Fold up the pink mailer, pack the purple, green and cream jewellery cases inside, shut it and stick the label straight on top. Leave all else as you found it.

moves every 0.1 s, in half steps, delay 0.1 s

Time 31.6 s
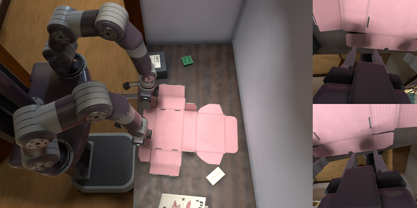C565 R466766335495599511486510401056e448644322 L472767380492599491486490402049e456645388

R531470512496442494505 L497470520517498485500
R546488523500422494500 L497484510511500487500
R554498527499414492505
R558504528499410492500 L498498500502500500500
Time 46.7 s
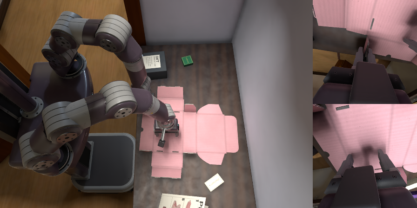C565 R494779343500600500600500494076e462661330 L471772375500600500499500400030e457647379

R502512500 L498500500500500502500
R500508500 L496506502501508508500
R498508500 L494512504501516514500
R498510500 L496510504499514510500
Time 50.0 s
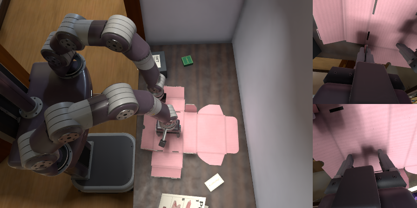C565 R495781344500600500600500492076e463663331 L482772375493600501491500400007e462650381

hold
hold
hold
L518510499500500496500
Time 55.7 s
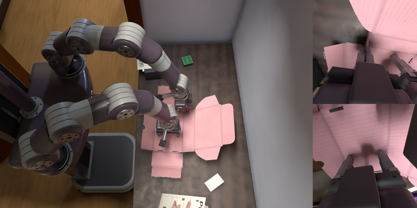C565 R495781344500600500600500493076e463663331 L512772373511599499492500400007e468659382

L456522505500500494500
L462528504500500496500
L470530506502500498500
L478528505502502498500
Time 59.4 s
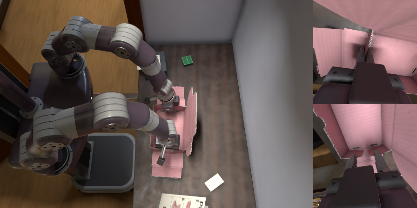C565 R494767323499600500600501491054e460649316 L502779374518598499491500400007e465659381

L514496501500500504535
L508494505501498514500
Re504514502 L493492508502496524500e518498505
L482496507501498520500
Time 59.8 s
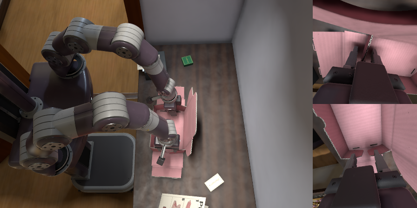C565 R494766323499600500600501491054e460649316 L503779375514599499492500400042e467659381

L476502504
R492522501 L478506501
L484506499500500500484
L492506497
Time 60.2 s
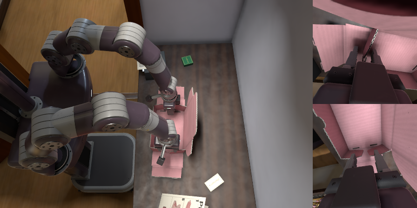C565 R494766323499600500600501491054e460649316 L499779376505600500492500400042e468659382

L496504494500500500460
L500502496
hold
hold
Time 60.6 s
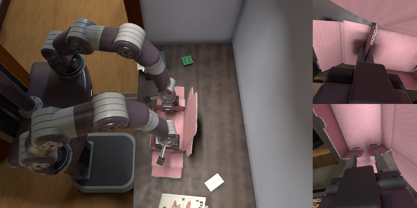C565 R494766323499600500600501491054e460649316 L498780375505600500492500400006e468659381

hold
L500502500
R492518501 L500504500
R492496499502504500500 L500508500
R492470497502510494505 L500510500
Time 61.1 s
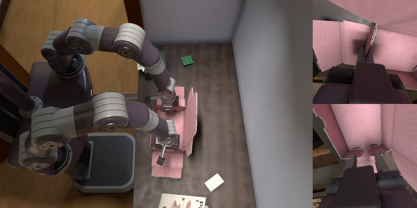C565 R494766323499600500600501491054e460649316 L498780375505600499492500400006e468659381

R495460490505530482500 L500514500
R497462484510548469505 L500516500
R499476480516558465500 L500518500
R501482482518556465504e455482481 L500520500e506514498
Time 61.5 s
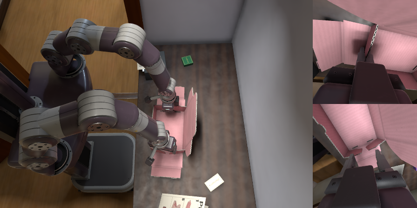C565 R493759320515599503593486466062e454641314 L498780375504600500492500400006e468659381

R501486482516550471500
R501488482515540477500
R499488486515534481500
R497494490513528485500
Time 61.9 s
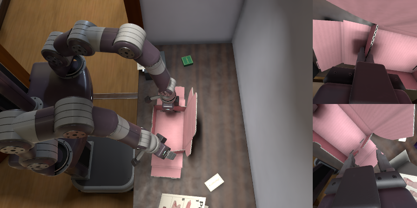C565 R493756317537593505572475435066e440641310 L498780375504600500492500400006e468659381

hold
R500502498
hold
Re498500500
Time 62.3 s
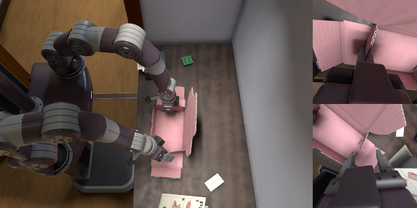C565 R493756316542591506564475428066e431645308 L498780375504600500492500400006e468659381

R502498496502506498504e502496500
R501492488513526485500
R501490480529546476511
R502496468545556481500
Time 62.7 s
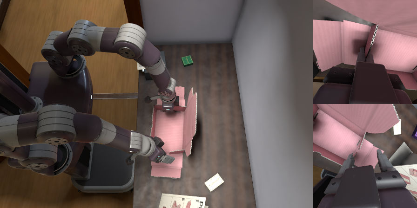C565 R493755314549587505553475419079e428646307 L498780375504600500492500400006e469659381

R506504466559556490507
R508514463568552500500
R510510465570550504508
R508508467570546506500
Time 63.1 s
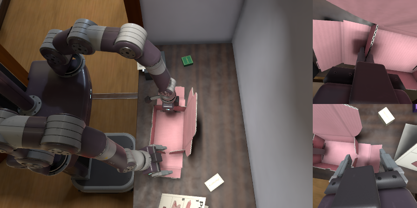C565 R494755307558579520517512402094e434645301 L498780375504600500492500400006e469659381

R506506472565540506500
R503504482540524505500
hold
hold
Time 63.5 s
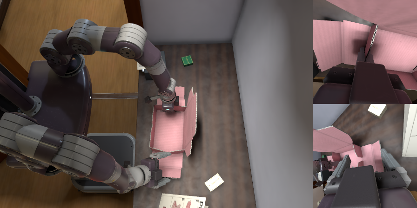C565 R494757302562571534493547412094e442648289 L498780375504600500492500400006e469659381

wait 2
R502500500500500500500
R504502500
R506502500
hold
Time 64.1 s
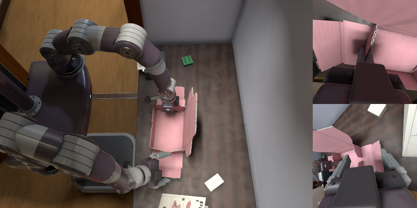C565 R494757302562571534493547412094e442648288 L498780375504600500492500400006e469659381

R502500502
hold
hold
R500530494
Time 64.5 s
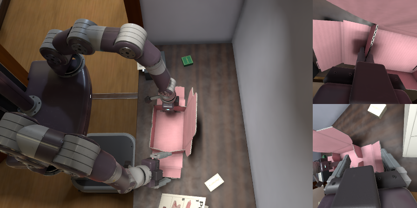C565 R495757303562571534493547412094e442648289 L498780375504600500492500400006e469659381

R497556492
R498554506498498502500
R500532528496498504500
R503514552490498507500
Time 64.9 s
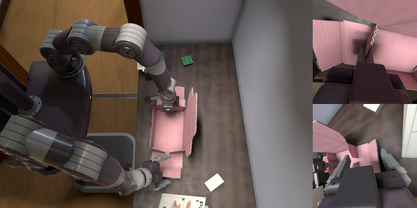C565 R495765302561571534494547412094e445656287 L498780375504600500492500400006e469659381

R504504568488498507500
R505504576490496507500
R506510570494498502500
R504518536
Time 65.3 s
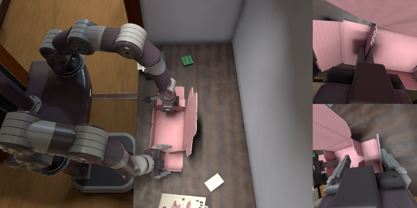C565 R495766314557577529493540409094e446655299 L498780375504600500492500400006e469659381

R500520498
R501526482496500500500
R501532486490500501500
R502534494480500501500
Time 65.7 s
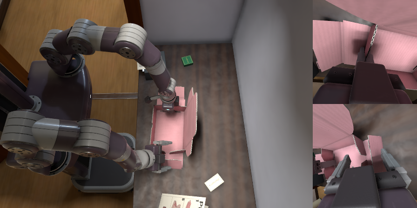C565 R495771317557577527493537408094e447658302 L498780375504600500492500400006e469659381

R502534498472500504500
R502530502470500504500
R500526504472500502500
R501518510482500501500
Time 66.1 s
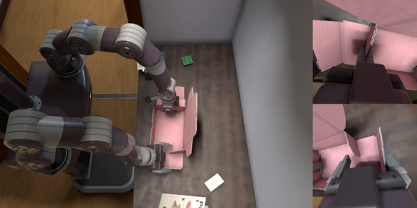C565 R496777316556582513493520402094e447662307 L498780375504600500492500400006e469659381

R501510514492500503500
R501494514506500502500
R503478512516500499500e485486485
R505462510524498498500
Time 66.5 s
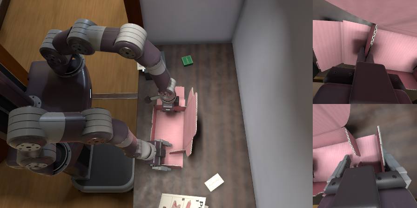C565 R495778317555583504492510401094e447662312 L498780375504600500492500400006e469659381

R505454512530498496500
R505450516538498496500
R505448520546498495500
R506450524550500497500
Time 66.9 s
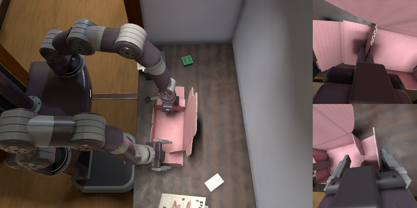C565 R495769318557580521493530405094e444656305 L498780375504600500492500400006e469659381

R508456526554500497500
R506464526554498497500
R506470524552498495500
R506480524546498495500
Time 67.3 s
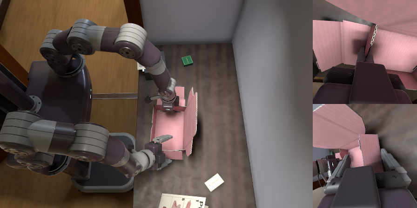C565 R496760323558566547494562421094e447655297 L498780375504600500492500400006e469659381

R507488522538498498500
R505494514522500499500
hold
hold
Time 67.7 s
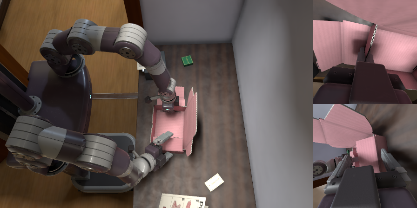C565 R497758326559551562495579439094e450660293 L498780375504600500492500400006e469659381

hold
R504508496504502498491
R505516492504504498473
R505522492500506498500
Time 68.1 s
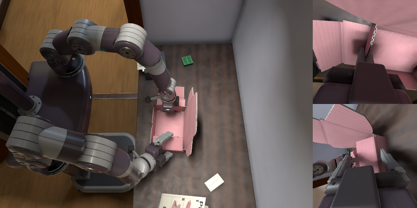C565 R497758326560550562496580440085e450661292 L498780375504600500492500400006e469659381

R508522494490506497491
R508526503466506498500
R509526511442506498495
R507528512434506498500
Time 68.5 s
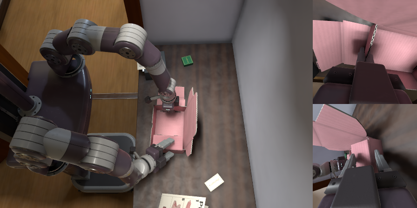C565 R499763325564554555495574433058e451663295 L498780375504600500492500400006e469659381

R505532508440506498494
R504534502454506499500
R506534500466504500492
R506530496472502502500
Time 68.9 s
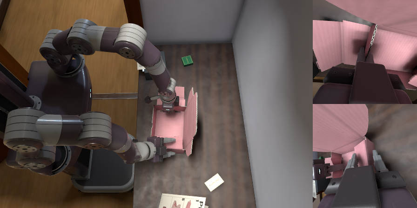C565 R500769326567570527493542409047e447661309 L498780375504600500492500400006e469659381

R506530496474500502490
R503524492470500502500
R505524492466500502490
R507522486458502497469
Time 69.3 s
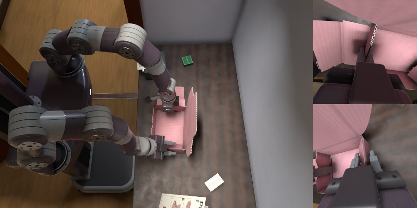C565 R501773325567573512493522403031e447663315 L498780375504600500492500400006e469659381

R509520481453504491500
R509520483465504492500
R509522485482504497500
R509526487
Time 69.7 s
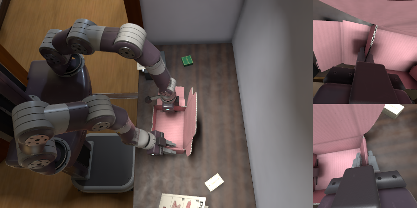C565 R501773324570571493493498400022e447665323 L498780375504600499493500400006e469659381

R509530487
R509532489
R506502500500500502500 L506502500500500500500
hold
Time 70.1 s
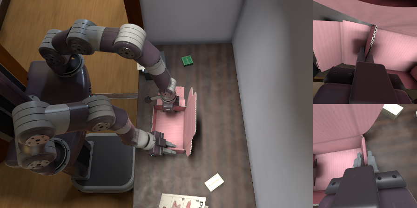C565 R501774323571570493493498400018e447666322 L498780375504600499493500400006e470660381

hold
hold
hold
hold
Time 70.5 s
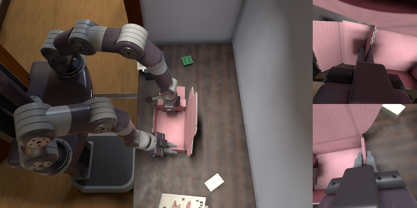C565 R502774323570571496494500400015e447665321 L499780375503600500492500400006e469659381

hold
hold
hold
hold
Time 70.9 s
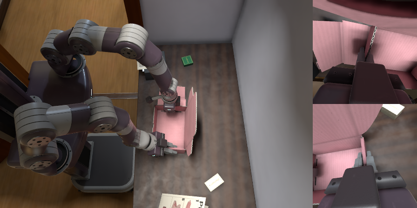C565 R502774323570571495493499400014e447665322 L499780375503600500492500400006e469659381

R498504500492502499500 L500506498
R498506498488502499500 L500510498
R498510496486504499500 L500514498
R498512494486504499500 L498516498
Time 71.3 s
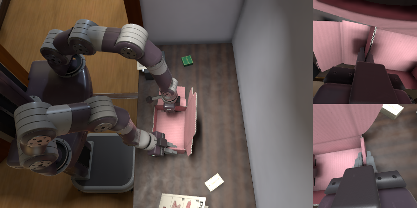C565 R502774323570571493493497400014e447665322 L499780375503600500492500400006e470659381

R498516494488504499500 L498518498
R498518496 L498520498
L498522498
hold
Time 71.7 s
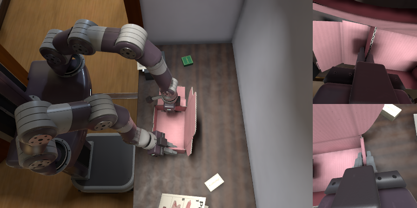C565 R502774322570571490492493401014e448665323 L499780375502600500492500400006e470660381

hold
hold
hold
R500520496494504498509
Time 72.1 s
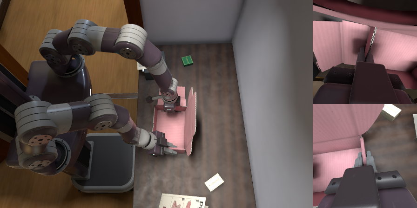C565 R502774322570570490492493401013e448665324 L499780375502600500492500400006e470660381

hold
R500518496496502500509
R500518496
R500518496496504500509
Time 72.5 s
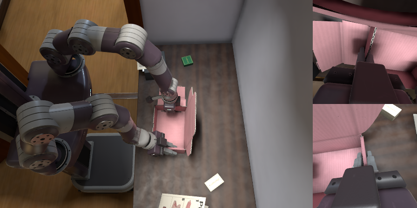C565 R502775322571570489492492401017e448667324 L499780375502600500492500400006e470660381

R500520496
R500520494
R500522494
R500524494
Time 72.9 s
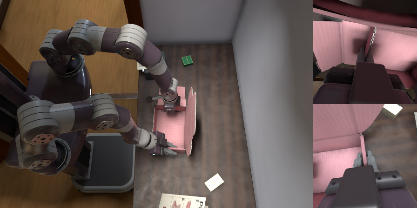C565 R502776322570571489492492401018e449667324 L499780375502600500492500400006e470660381

R502526494
R502526494
R502528494
hold
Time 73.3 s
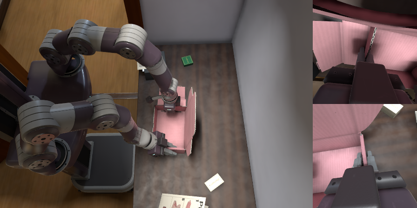C565 R501777322568572489492492401018e449667324 L499780375502600500492500400006e470660381

hold
R504526496
hold
hold
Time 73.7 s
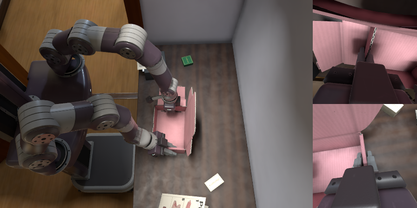C565 R501777322568573488492492401018e449667324 L499780375502600500492500400006e470660381

R504520496495502490490
R504516496
R504512498497502490492
R504508498495502490493
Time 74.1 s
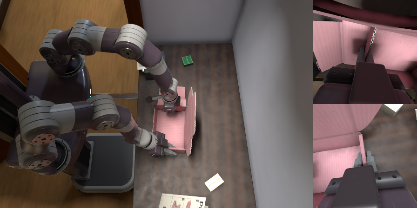C565 R501777322567573488491492401015e449667324 L499780375502600500492500400006e470660381

R504506498495500490493
R504506498493500490493
hold
R504508498
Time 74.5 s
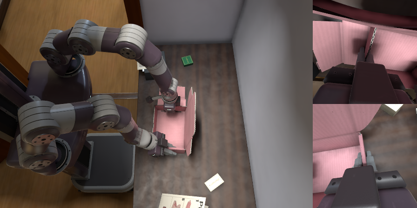C565 R501777322567573489491493401014e449667324 L499780375502600500492500400006e470660381

R504510498
R504512498
R504516498
R504518498493502490500
R504520498
R504522496
R504524496
hold
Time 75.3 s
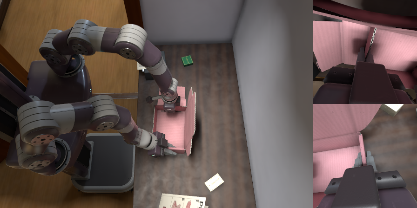C565 R501777322567573489492493401014e449667324 L499780375502600500492500400006e470660381

hold
R504524496491502491506
hold
R504526496
hold
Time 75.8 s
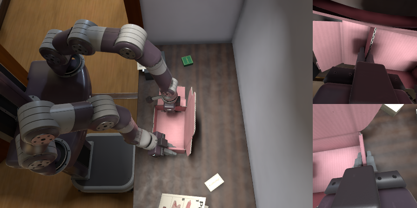C565 R501777322567573489492492401015e449667324 L499780375502600500492500400006e470660381

hold
R504502500500500500500 L504502500500500500500
hold
hold
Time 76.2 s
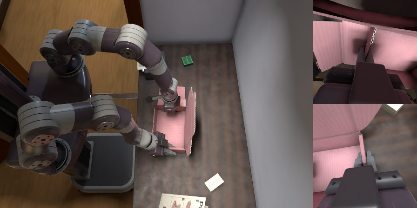C565 R501777322566574490492494401015e449666324 L499780375503600500492500400006e470660381

hold
hold
R500506498
R500510498
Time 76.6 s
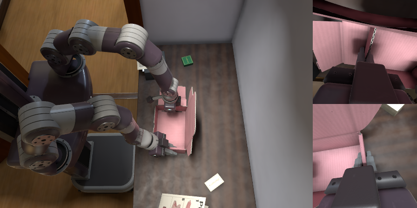C565 R502777322566575490492494400014e449666323 L500780375502600500492500400006e470659381

R500514498
R500516498 L498502500500500500510
R500520498 L500502500500500500509
R500522498
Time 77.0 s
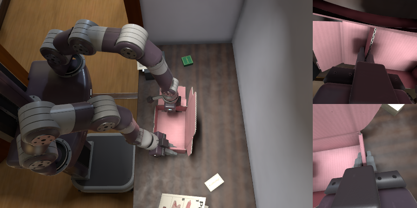C565 R502777322566575491493494400014e449666323 L499780375502600500492500400017e470660381

L502494498500500496500
L504488498500500494485
L504488500500502494500
hold
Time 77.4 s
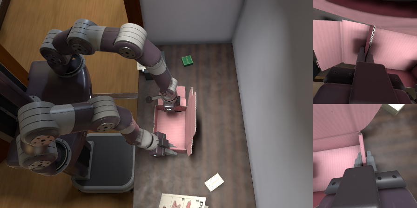C565 R502777322566575491493494400014e449666323 L499779374504600500492500400006e469659381

hold
hold
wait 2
L504500500
L504504500
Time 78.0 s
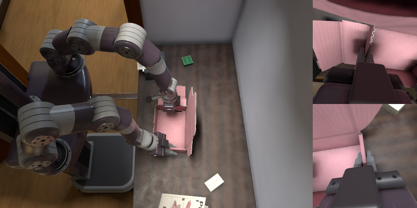C565 R502777322566575491493495400015e449666323 L499778375504600500492501400006e469658381

L504508500
L504508500
L502510500
L502514502
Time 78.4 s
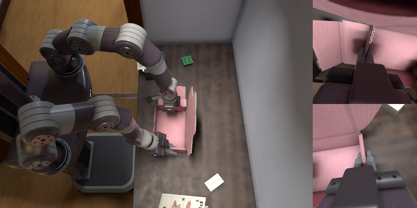C565 R502777322566575491493494400014e449666323 L499779374504600500492500400006e469659381

L502518502
L502520502
L502524502
L502526502
